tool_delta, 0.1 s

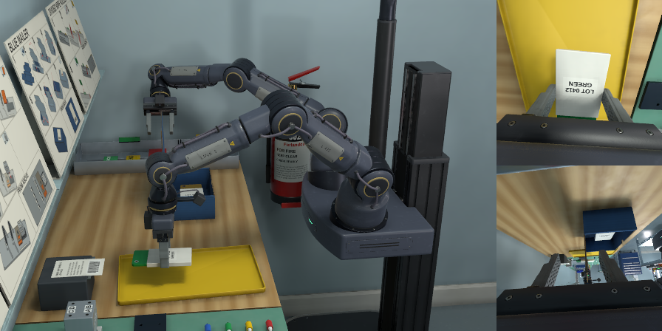R -291 691 2047, 7 63 -77, 99 2 10, 62. L -200 787 1387, 0 100 0, 7 0 -100, 71. Base. Camera 1641, 0 37 93, 100 0 0

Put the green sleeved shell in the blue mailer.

R500500500 L521451484500500515493 B500500500
